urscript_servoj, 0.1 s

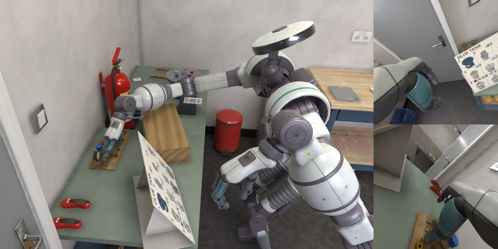R joints 91 30 -62 83 82 -48 -37, 870 16 78, 27 19 -94, 27 93 26, 68, tips 22 -1 153, 22 121 154, 8 54 93. L joints 6 68 73 127 79 -108 26, 417 593 383, 0 0 -100, -97 -26 0, 40, tips 21 -27 153, 30 -88 155, 6 -88 154. Torso joints 402. Base. Camera 605 1150 1006, -7 -83 -56, -100 7 3
servoj([1.5891, 0.5274, -1.0755, 1.4522, 1.4336, -0.8386, -0.6516]) # right
rq_move(108) # right
set_thumb([0.022, -0.001, 0.153]) # right
set_index([0.022, 0.121, 0.154]) # right
set_middle([0.008, 0.054, 0.093]) # right
servoj([0.1068, 1.1879, 1.2747, 2.2130, 1.3769, -1.8801, 0.4452]) # left
rq_move(169) # left
set_thumb([0.021, -0.027, 0.153]) # left
set_index([0.030, -0.088, 0.155]) # left
set_middle([0.006, -0.088, 0.154]) # left
set_torso([0.402])
set_base([0.000, 0.000, 0.0000])

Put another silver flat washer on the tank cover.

servoj([1.6342, 0.4914, -1.1150, 1.4024, 1.3837, -0.9286, -0.4823]) # right
rq_move(138) # right
set_thumb([0.021, 0.010, 0.153]) # right
set_index([0.021, 0.110, 0.154]) # right
set_middle([0.009, 0.054, 0.094]) # right
rq_move(168) # left
set_base([0.000, 0.000, -0.0001])
